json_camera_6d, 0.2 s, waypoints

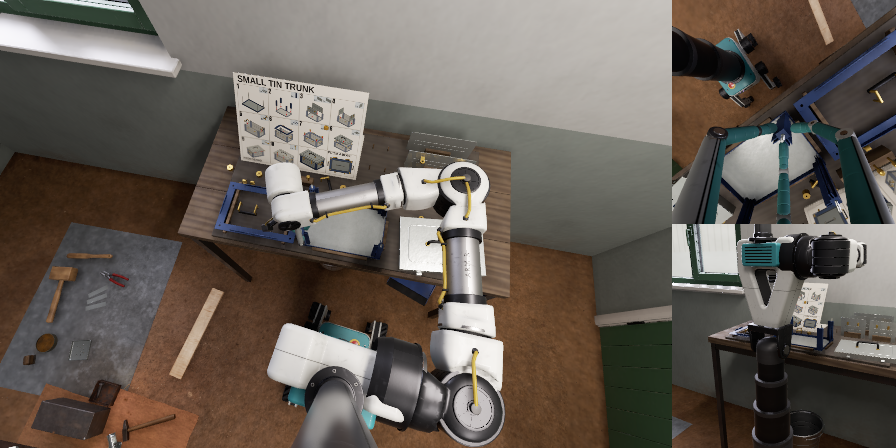R -105 23 990, 3 38 93, -20 -90 38, 24, tips 0 -19 199, 16 9 199, -16 9 199. Base. Camera 1049, 0 -36 -93
{"arm": {"position": [-0.105, 0.023, 0.990], "rotation": [-0.978, 0.200, -0.050, -0.204, -0.904, 0.376], "gripper": 0.024, "thumb": [0.000, -0.019, 0.199], "index": [0.016, 0.009, 0.199], "middle": [-0.016, 0.009, 0.199]}, "base": [0.000, 0.000, 0.000]}

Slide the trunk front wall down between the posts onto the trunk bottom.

{"arm": {"position": [-0.104, 0.019, 0.980], "rotation": [-0.979, 0.200, -0.050, -0.204, -0.904, 0.376], "gripper": 0.025, "thumb": [0.000, -0.020, 0.200], "index": [0.017, 0.010, 0.199], "middle": [-0.017, 0.009, 0.200]}, "base": [0.000, 0.000, 0.000]}
